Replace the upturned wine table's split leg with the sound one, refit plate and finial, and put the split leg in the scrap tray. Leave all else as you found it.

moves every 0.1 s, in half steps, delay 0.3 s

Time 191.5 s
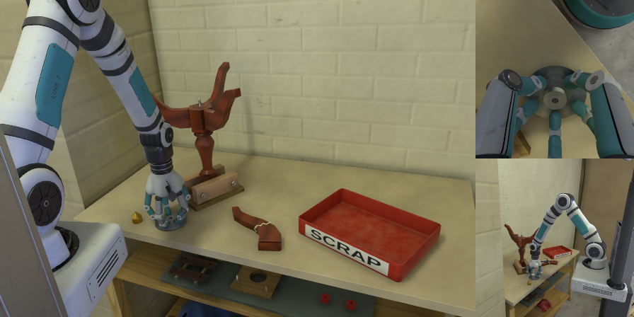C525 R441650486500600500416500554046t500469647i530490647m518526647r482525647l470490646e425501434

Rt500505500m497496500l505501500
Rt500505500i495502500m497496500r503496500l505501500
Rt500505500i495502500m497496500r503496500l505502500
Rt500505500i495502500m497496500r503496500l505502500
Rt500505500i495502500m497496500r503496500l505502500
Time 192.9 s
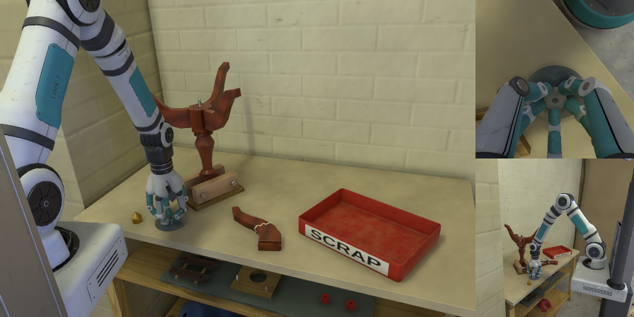C525 R441650486500600500416500554025t500480646i520493646m512517646r487517646l481494646e425501434

hold
R500488498e500490500
R500472498e500474500
R502456498r517481484l523505485e500460498
R502446498e500454494
R500446498e498454494
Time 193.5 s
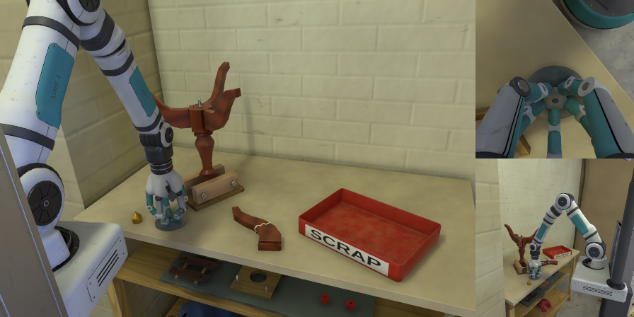C525 R441650486500600500416500554025t500481646i519493646m512517646r487516646l481495646e425501434

R500452500e500458498
R500466500e503464508
R502482498e503480512
hold
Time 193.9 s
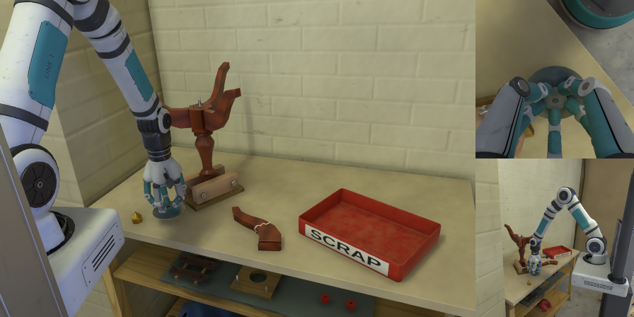C525 R441639486500600500416500554025t500481646i519493646m512517646r488517646l482495646e425491433

hold
Ri477510485m484479484r518481485l523505486
hold
R500494498
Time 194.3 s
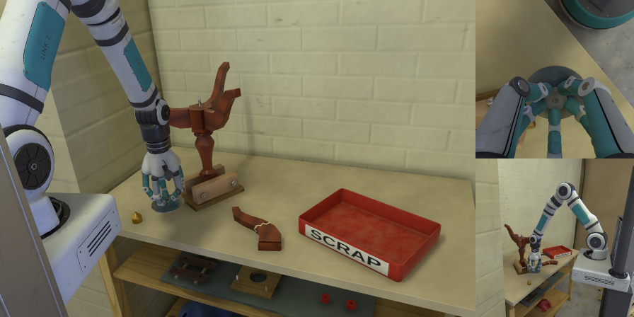C525 R441635486500600500416500554025t500481646i519493646m512517646r488517646l482495646e425486434

R502476500500498500500
R504450502500494500500
R510418505500482500500
R517396511498468500500
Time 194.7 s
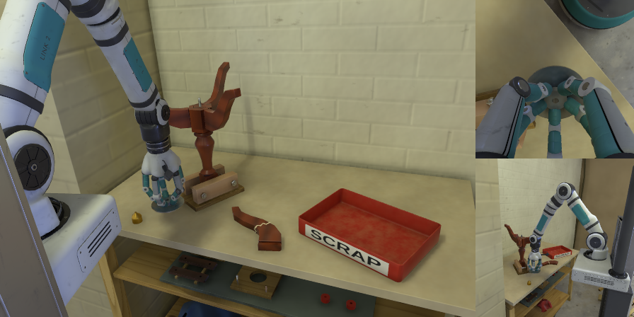C525 R441635486500600500416500554025t500481646i519493646m512517646r488517646l482495646e425486434

R521382516498458500500
R526380520498454502500i477511485r518482485l523504486
R528380522498452502500
R530380526500448500500
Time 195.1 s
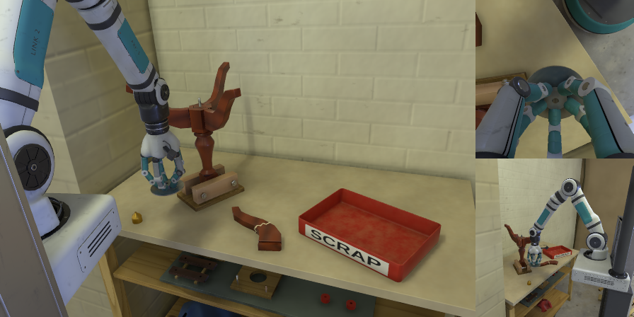C525 R443620487500600500409500542025t500481646i519493646m512517646r488517646l482495646e423479425

R530382530500446500500
R533386536500446500500
R538394547500446500500
R543402559500446500500
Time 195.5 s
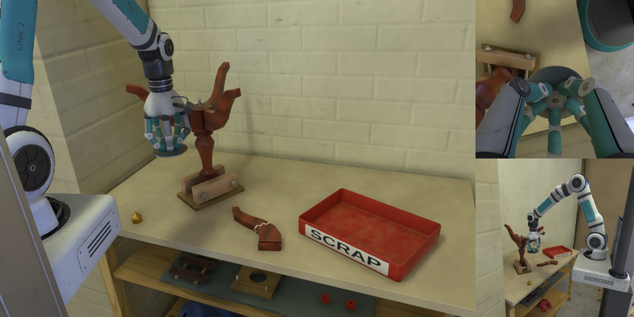C525 R448594493500600499400500507025t500481646i519493646m512517646r488517646l482495646e420474414

R548416572502446500500
R551434582502444500500
R546470579502450500500
R539504567502460500500
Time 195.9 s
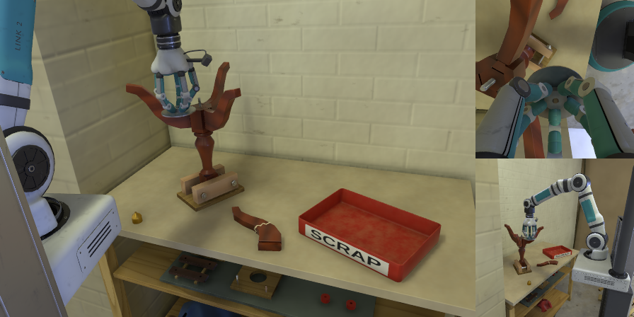C525 R456571503500600499405500467025t500481646i519493646m512517646r488517646l482494646e421474415

R525526540502476500500
R509534513i477511485r519482485l523503486
R500522498
hold
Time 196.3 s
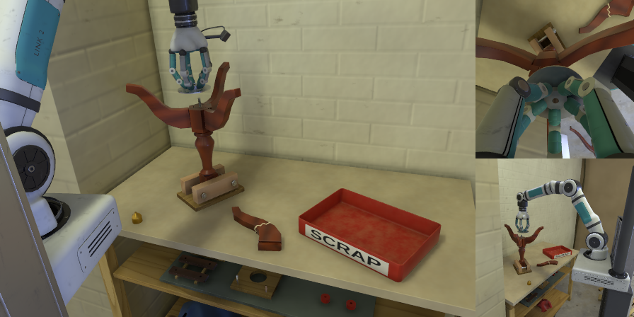C525 R466564520500600499423500436025t500481646i519493646m512517646r488517646l482494646e428482427

hold
R500498498
hold
R500502500
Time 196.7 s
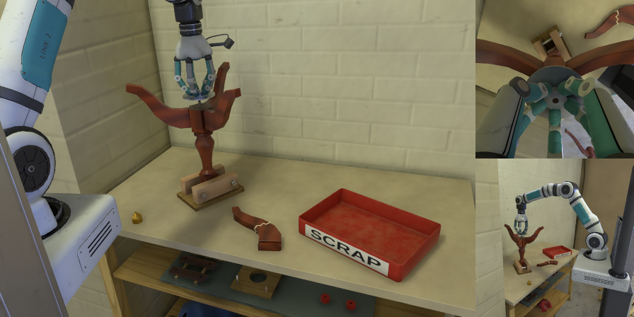C525 R467570522500600500426500433025t500481646i520493646m512517646r488517646l482494646e429484430

R500504500
R500508500
R500510498
R500512498
R500510498
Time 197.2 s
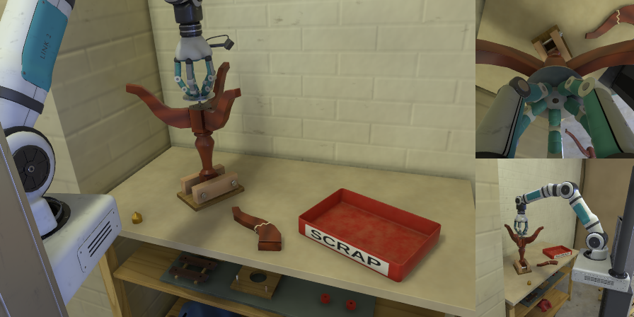C525 R467570522500600500426500433025t500481646i520493646m512517646r488517646l482494646e429484430

R500506498
Ri477512485m483480484r520483485l522503487
hold
hold
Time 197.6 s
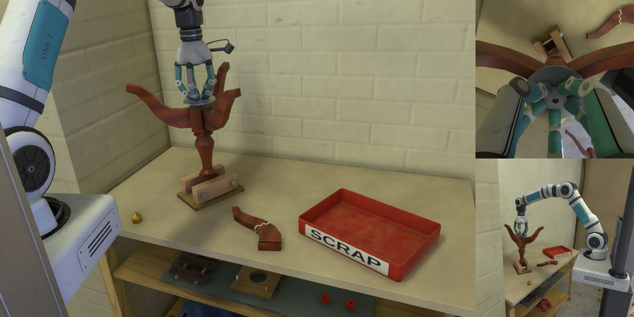C525 R467573522500600500426500433025t500481646i520493646m512517646r488517646l482494646e429485431

hold
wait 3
R500504498
R500514498
R500520498
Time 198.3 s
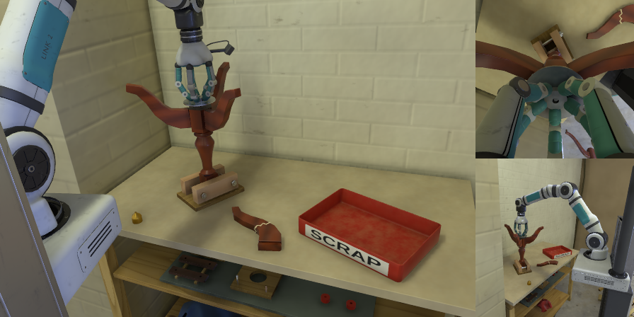C525 R467574522500600500426500433025t500481646i520494646m512517646r488517646l482494646e429485431

R500516498
R500508498
R500502498
hold
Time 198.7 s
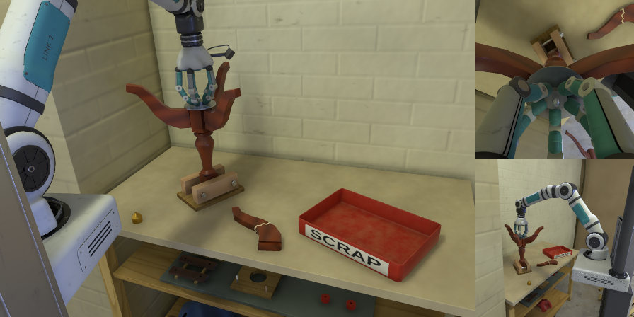C525 R467577522500600500426500433025t500481646i520494646m512517646r488517646l482494646e429485432

hold
R500502498t500509495i487506493m491489493r510491493l512501494
Rt500499500i499500500m500499500r500499500l501500500
Ri501500500m500501500r500501500l499500500
hold
Rt500500499m500501500r500501500
R500500498t500499500i501500500l499499500
R500486498t500495500i505499500m503504500r497504500l495498500
R500466496t500490500i509497500m505508500r494508500l491496500
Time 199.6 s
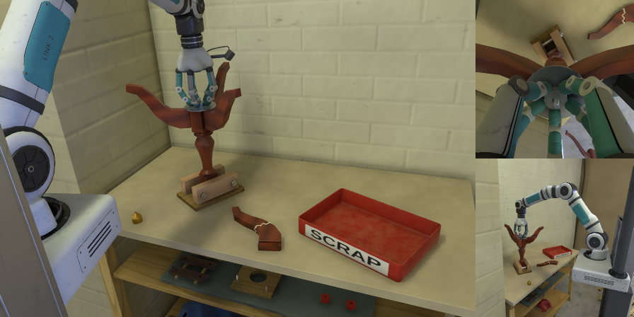C525 R467578522500600500426500433029t500479646i521493647m513519647r487518646l480494646e429486432

R497450490502502500500m505507500
R492446481502506500500i505498500m503504500r497504500
R478464450502514502500
R462488421502522502500
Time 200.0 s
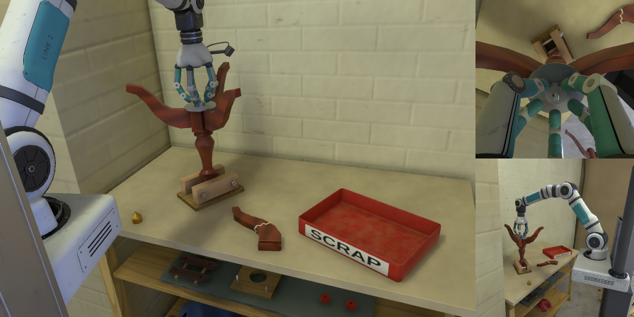C525 R467573522500600500426500433041t500472646i527492646m516523647r483523646l474492646e429485431

R451520408502526502500l499500500
R445548410502524502500
R444572424500522502500
R441582438500520502500
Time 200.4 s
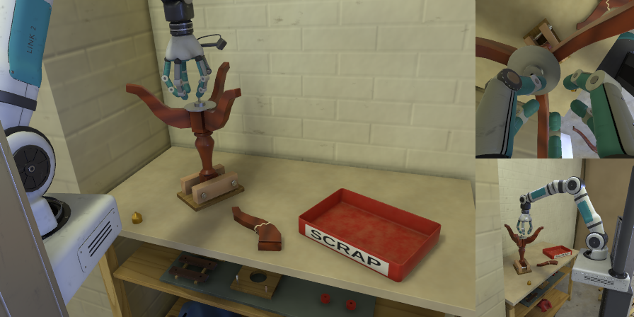C525 R461568510500600502418501443048t500468646i530490647m518526647r482526646l471490646e425477421

R438592457498518502500
R437596469498514502500
R438598479498512500500
R437600485498510500500
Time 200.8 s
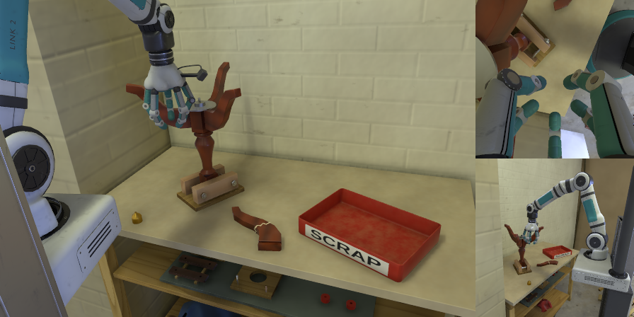C525 R448584495499600503410500457048t500468646i530490647m518526647r482526646l470490646e419472410

R437600491498510500500
R437600493500510500500
R437598493500508500500
R437596493500508500500
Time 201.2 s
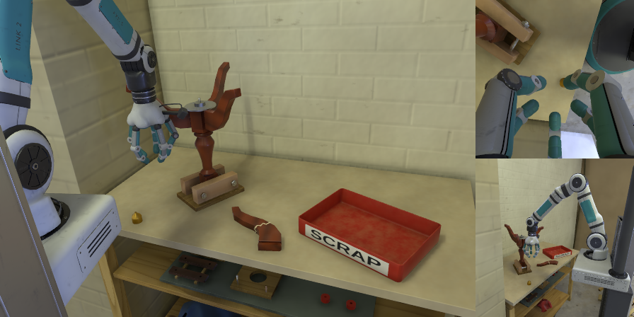C525 R434606492499600501406499465048t500468646i530490647m518526647r482526646l470490646e417474416

R445584494500508500500
R456570495500506500500
R472546496500504500500
R484526497
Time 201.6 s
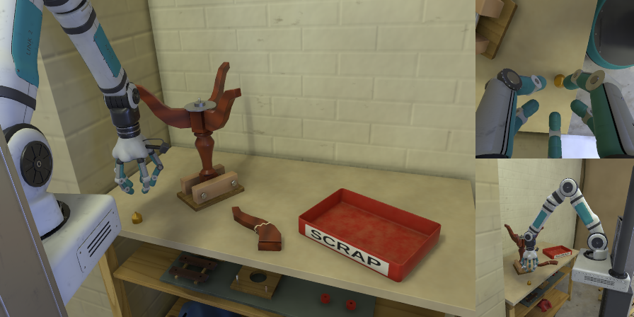C525 R421627491500600500404500471048t500468646i530490647m518526647r482526646l470490646e415481430

R494508498
hold
hold
R502498498
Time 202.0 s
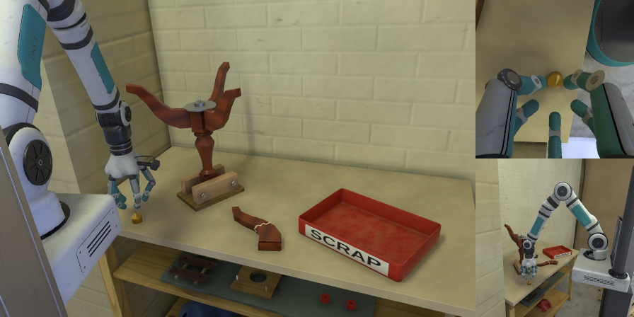C525 R415637490500600500404500474048t500468646i530490647m518526647r482526646l470490646e412487437

hold
hold
hold
R502500498
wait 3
R504516498
